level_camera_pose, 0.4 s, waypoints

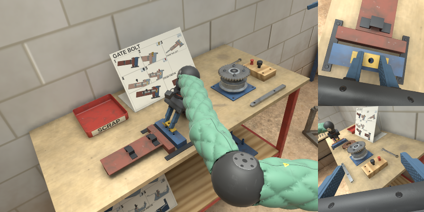R 715 475 1240, -96 27 -7, -5 8 100, 110. L -42 696 764, -45 84 -30, -55 0 84, 29. Base. Camera 767, -7 62 78, 99 12 0
R679619560404527493495508600110 L490674441455584470445500584029 B500500500

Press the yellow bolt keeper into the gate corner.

R679619560404527493495507600110 L489679441455584471445500584000 B500499500
